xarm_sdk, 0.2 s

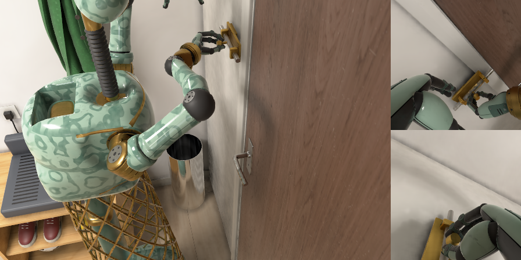R 397 151 1350, 95 15 -26, -7 95 30, 7, tips 13 27 103, 20 47 105, 4 45 104. L 294 152 1493, 0 0 -100, -100 0 0, 81, tips 13 10 103, 18 -89 104, 3 -89 105. Camera 168 -784 1947, 10 70 -71, 98 -19 -5
right.set_servo_cartesian([397.4, 150.9, 1349.7, 130.9, 66.8, 137.7])
right.set_gripper_position(69)
right.move_thumb(13.4, 26.7, 103.5)
right.move_index(20.5, 46.7, 104.6)
right.move_middle(3.9, 44.9, 103.7)
left.set_servo_cartesian([294.3, 152.3, 1493.4, 179.8, 0.0, -89.9])
left.set_gripper_position(850)
left.move_thumb(12.7, 10.3, 103.3)
left.move_index(17.8, -89.0, 104.3)
left.move_middle(3.4, -89.5, 105.3)

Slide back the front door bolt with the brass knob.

right.set_servo_cartesian([392.2, 170.0, 1351.3, 130.7, 66.9, 137.8])
right.set_gripper_position(0)
right.move_thumb(15.7, 48.1, 94.9)
right.move_index(17.0, 33.4, 98.1)
right.move_middle(3.5, 41.4, 101.5)
left.set_servo_cartesian([292.9, 153.1, 1493.6, 179.9, 0.1, -90.0])
